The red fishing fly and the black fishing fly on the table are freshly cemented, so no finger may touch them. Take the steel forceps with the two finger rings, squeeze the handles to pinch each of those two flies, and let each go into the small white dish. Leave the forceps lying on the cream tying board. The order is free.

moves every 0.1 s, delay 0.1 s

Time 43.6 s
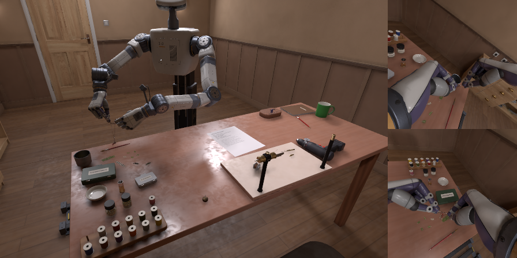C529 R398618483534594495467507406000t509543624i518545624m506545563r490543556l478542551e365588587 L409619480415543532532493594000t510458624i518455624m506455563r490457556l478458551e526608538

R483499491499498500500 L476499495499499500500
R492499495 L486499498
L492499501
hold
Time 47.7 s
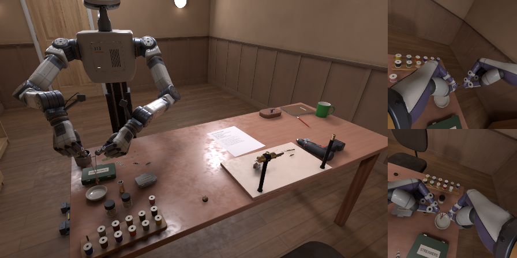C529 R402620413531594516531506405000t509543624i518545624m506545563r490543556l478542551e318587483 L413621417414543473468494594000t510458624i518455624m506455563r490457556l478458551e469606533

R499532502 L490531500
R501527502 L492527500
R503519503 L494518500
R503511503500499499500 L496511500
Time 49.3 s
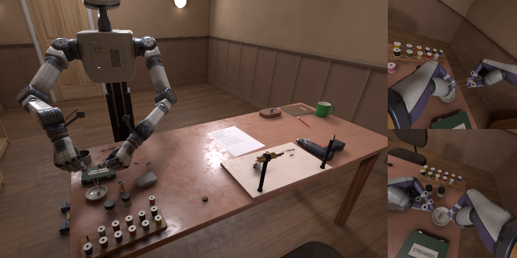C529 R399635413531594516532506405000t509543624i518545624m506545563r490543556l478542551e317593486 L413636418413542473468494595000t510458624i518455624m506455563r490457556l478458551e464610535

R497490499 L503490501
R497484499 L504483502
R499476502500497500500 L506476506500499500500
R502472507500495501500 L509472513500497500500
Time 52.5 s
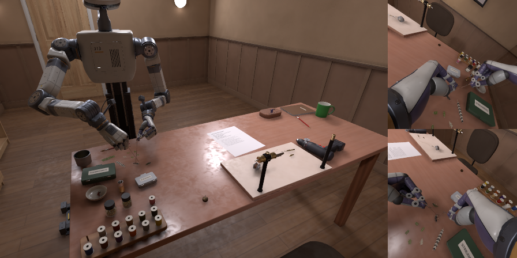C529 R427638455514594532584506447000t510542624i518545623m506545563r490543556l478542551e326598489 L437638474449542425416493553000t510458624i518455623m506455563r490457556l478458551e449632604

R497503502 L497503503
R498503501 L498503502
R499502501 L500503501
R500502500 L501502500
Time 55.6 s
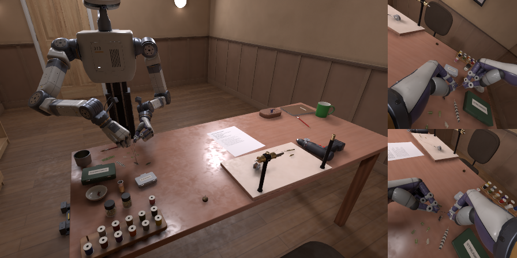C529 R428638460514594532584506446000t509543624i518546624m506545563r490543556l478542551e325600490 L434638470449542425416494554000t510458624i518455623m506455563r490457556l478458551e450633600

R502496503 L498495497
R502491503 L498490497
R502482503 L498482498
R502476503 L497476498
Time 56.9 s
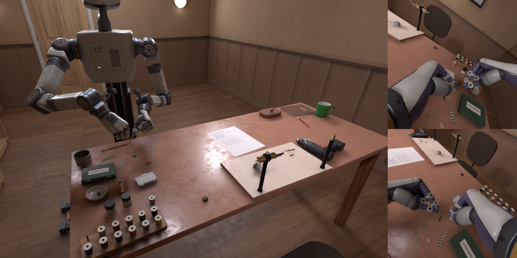C529 R428628460513594532584506446000t509543624i518546624m506545563r490543556l478542551e325596488 L434628470449543425416494554000t510458624i518455623m506455563r490457556l478458551e452633597

R497492495500502500500 L494492489499504500500
R494487490500504500500 L492487483500506500500e518498476
R490483483500507499500 L489483476500509500500
R486482477501509499500 L486481468500512500500
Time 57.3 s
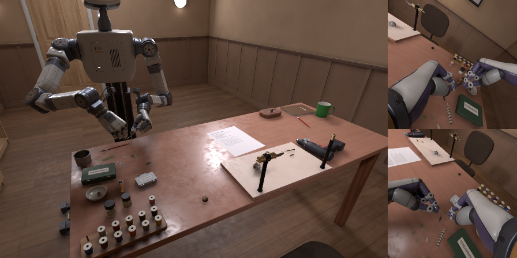C529 R426625457514594531582506443000t509543624i518546624m506545563r490543556l478542551e324595487 L432626467447543427418494557000t510458624i518455623m506455563r490457556l478458551e455633593

R482483471501512500500 L483483461499514501500
R479486466501514500500 L480486456499516501500
R476492462500515500500 L477491452500517500500
R475495459500516499500 L476495449500518500500
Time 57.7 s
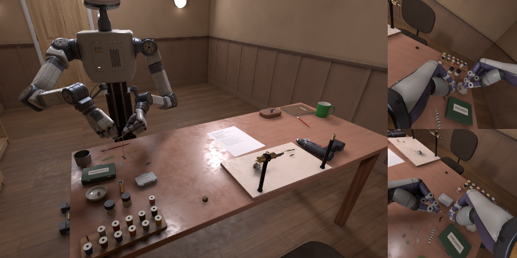C529 R417618443520594528569507428000t509543624i518546624m506545563r490543556l478542551e319591485 L426619452433542439430494572000t509458624i518455623m506455563r490457556l478458551e466627570

R475499458500517499500 L475498448499519500500
R476500460500516499500 L476500449499519500500
R479502463500515500500 L477502453500517500500
R481504466500514500500 L479504457500515501500
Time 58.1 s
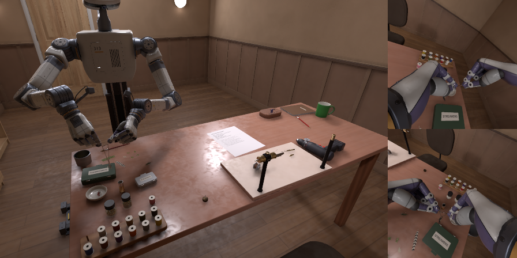C529 R408618428526594523553506415000t509543624i518546624m506545563r490543556l478542551e316590485 L418619435422543454447494585000t509458624i518455623m506455563r490457556l478458551e471619553

R485509471500512500500 L481509463500513501500e501468457
R487514476499510500500 L483514469499511500500e496471463
R491516480499508499500 L486516475499509500500e491478470
R493515485500506499500 L488514481499507500500
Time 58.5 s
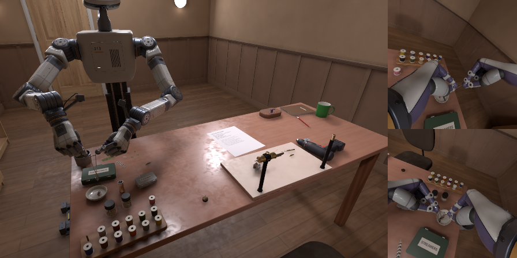C529 R400622416529594518537507407000t509543624i518546624m506545563r490543556l478542551e316589484 L411622420415542469463493593000t509458624i518455623m506455563r490457556l478458551e472607535

R496511490500504500500 L491511486499505500500
R498507494 L493507491
L494503496500502500500
R502501500500500499500
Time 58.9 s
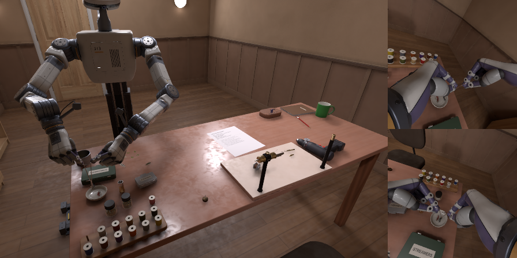C529 R398627410530594516530507405000t509543624i518546624m506545563r490543556l478542551e317590485 L409627414413542475469494595000t509458624i518455623m506455563r490457556l478458551e467603529

hold
hold
hold
R502504501 L496503500
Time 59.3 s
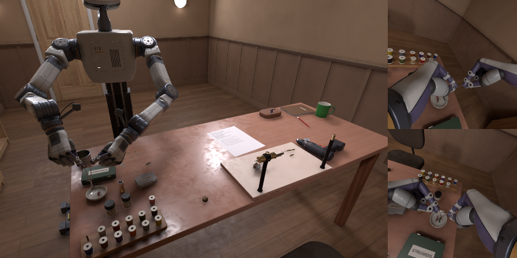C529 R398627410531594516530506405000t509543624i518546624m506545563r490543556l478542551e317590485 L408628414413543475470494595000t509458624i518455623m506455563r490457556l478458551e467602528

R502508501 L496508500
R502515502e500503502 L496515501
R502518501 L496517501
R501515501 L496515501
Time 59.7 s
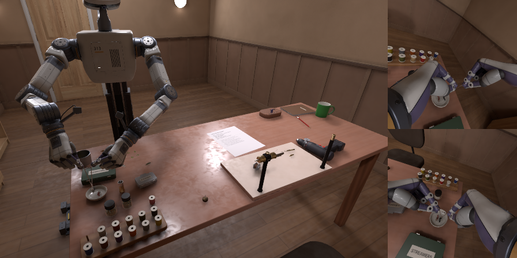C529 R397632410531594516530506405000t509543624i518546624m506545563r490543556l478542551e317591486 L408633414413543475470494595000t509458624i518455623m506455563r490457556l478458551e465604529

R501509500 L497509500
R499504500 L499504501
R498502500 L501502502
R495501499 L504501502
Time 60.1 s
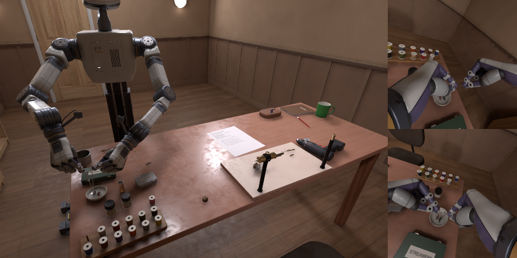C529 R397635410531594516530506405000t509543624i518546624m506545563r490543556l478542551e317592486 L408635414413542475470494595000t509458624i518455624m506455563r490457556l478458551e463605529

R494501498 L505501502
R495501497 L505501501
R496501498
hold
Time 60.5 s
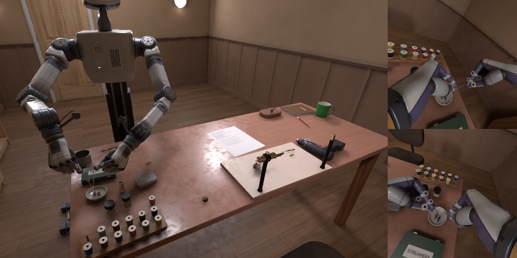C529 R395635410531594516530506405000t509543624i518545624m506545563r490543556l478542551e316592486 L410636415413542475470494595000t509458624i518455623m506455563r490457556l478458551e464606530

R499500500 L500500501
hold
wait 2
R500498500 L501498500
R499496500 L501496500
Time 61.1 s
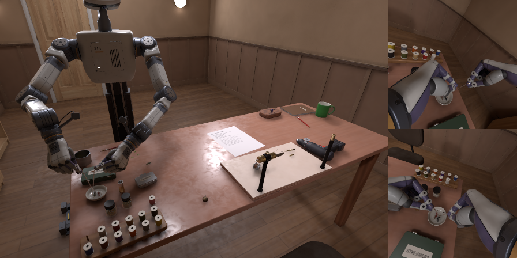C529 R395635410531594516530506405000t509543624i518545624m506545563r490543556l478542551e316593486 L410636415413542475470494595000t509458624i518455623m506455563r490457556l478458551e464606530

R499491500 L501491500
R499485500 L501485501
R499476500 L501476501
R500469501 L501468501e517488498
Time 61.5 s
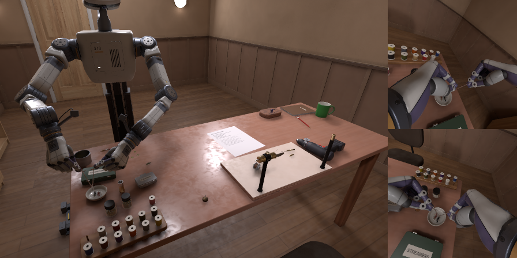C529 R395632409531594516530506405000t509543624i518545624m506545563r490543556l478542551e316591486 L410633415413542475470494595000t509458624i518455623m506455563r490457556l478458551e466605530

R502464505499499499500 L501463505499501498500e521486499
R504463512497499498500 L503462510498502494500
R507466521495500495500 L504465519496502490500
R510470528494500492500 L505468525495502487500
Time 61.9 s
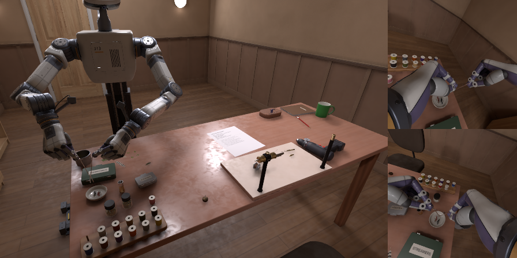C529 R396619411533593514530504405000t510543624i518545624m506545563r490543556l478542551e313588485 L411619417414545475470496595000t509458624i518455623m506455563r490457556l478458551e474600530

R511475533493500491500 L505473530494502485500
R512477534492500491500e482510511 L506475531494501484500i506526484
R513479534492500490500e484510511 L506478531494501483500
R513479533493499490500 L506479531494501483500
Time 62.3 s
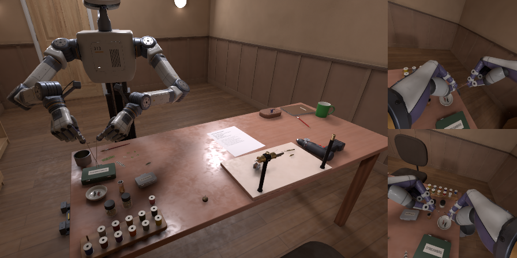C529 R401607425545589502528489405000t509543624i518546624m506545563r490543556l478542551e304593490 L414607429426560471471511595000t510458624i518455623m506455563r490457556l478458551e485598538

R513479534492499490500 L506480532494500483500
R513479534492499491500 L506480532494500484500
R513481533492499491500 L506482531495499484500
R512482528493498492500 L505485527495499486500
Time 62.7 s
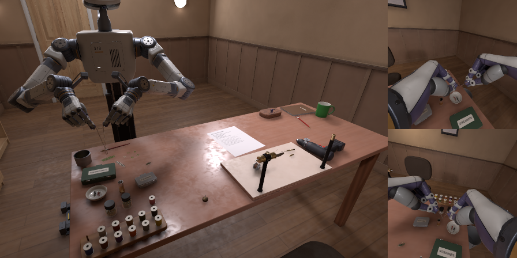C529 R406600436555583494526476406000t510543624i518546624m506545563r490543556l478542551e301597493 L417599440439571465474524593000t510458624i518455623m506455563r490457556l478458551e490597542

R508487520495498494500 L504491519497499490500
R505492512497499496500 L502497511499500493500
R502496505 L501501504500501496500
hold
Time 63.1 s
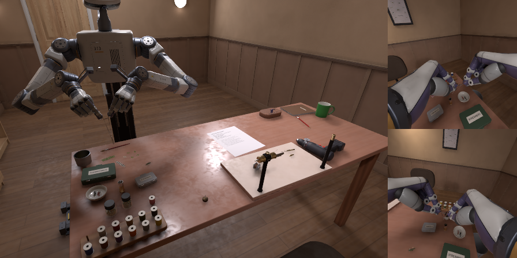C529 R410594445562577488524467409000t510543624i518545624m506545563r490543556l478542551e302602497 L419593448451577459475533591000t510458624i518455623m506455563r490457556l478458551e494595545

R500499500
hold
hold
hold
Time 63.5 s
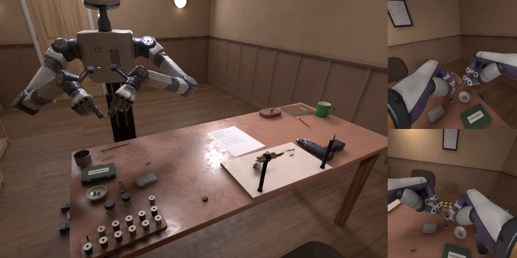C529 R410594445563577488524467409000t510543624i518545624m506545563r490543556l478542551e302602497 L419593449451577459476534591000t510458624i518455623m506455563r490457556l478458551e494595545

B500502500
B499507501
B497514502
B495522504
B494529505
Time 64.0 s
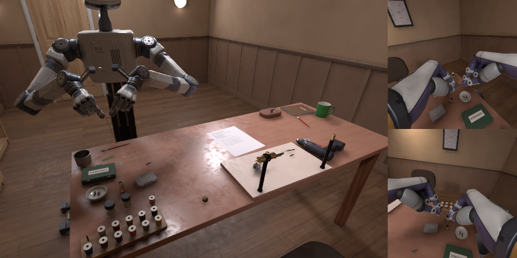C529 R413594447563577488524467409000t510543624i518545624m506545563r490543556l478542551e307602499 L423593450451577459476534591000t510458624i518455623m506455563r490457556l478458551e499595548

B494536505
B493543506
B491549507
B490554508
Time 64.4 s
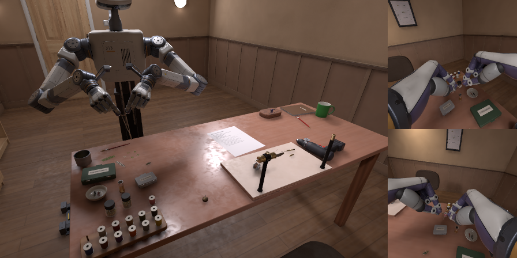C529 R428594453563577489525467409000t510543624i518545624m506545563r490543556l478542551e319602503 L437593456452577458474534591000t510458624i518455623m506455563r490457556l478458551e510595554

B490559509
B490563510
B489566510
B489570510
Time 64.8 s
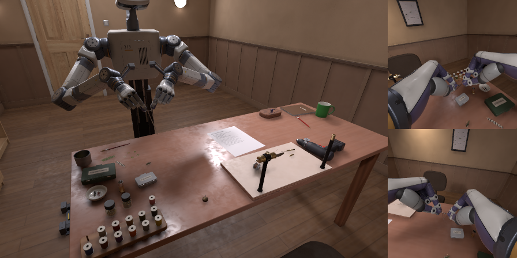C529 R453594465563577491528467410000t510543624i518545624m506545563r490543556l478542551e343602511 L463593468453577456472534590000t510458624i518455623m506455563r490457556l478458551e533595568

B490572511
B490574511
B491575511
B492575511
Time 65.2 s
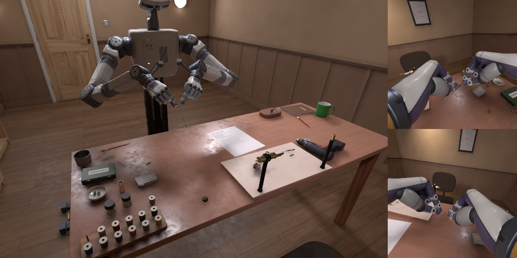C529 R485594479563577493530467411000t510543624i518545624m506545563r490543556l478542551e374602522 L494593483454577455469534589000t510458624i518455623m506455563r490457556l478458551e561595585

B492574512
B492573511
B493570510
B494567510
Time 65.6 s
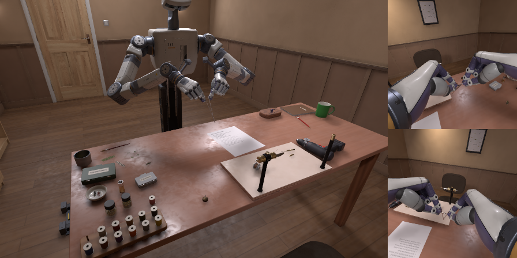C529 R522594496563577495534467412000t510543624i518545624m506545563r490543556l478542551e413602537 L531593500456577453466534588000t510458624i518455623m506455563r490457556l478458551e598595606

B495563510
B496560509
B497555508
B497549507
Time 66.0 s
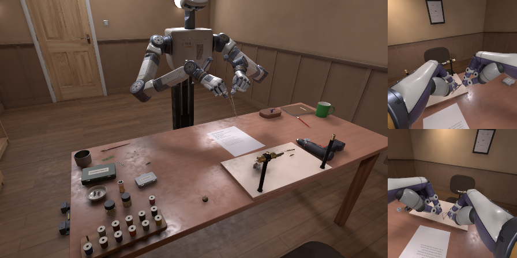C529 R547594507564577496536467413000t510543624i518545624m506545563r490543556l478542551e433602544 L555593512457577452464534587000t510458624i518455623m506455563r490457556l478458551e616595617

B498544507
B499537506
B499530505
B499523503
